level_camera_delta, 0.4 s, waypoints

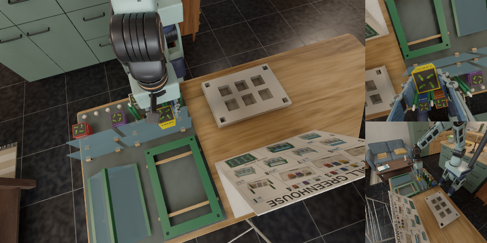R -75 471 213, 0 100 0, -95 0 -30, 50. Base. Camera 673, -4 93 37, 100 4 0

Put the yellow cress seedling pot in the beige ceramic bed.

R644507528500500500490
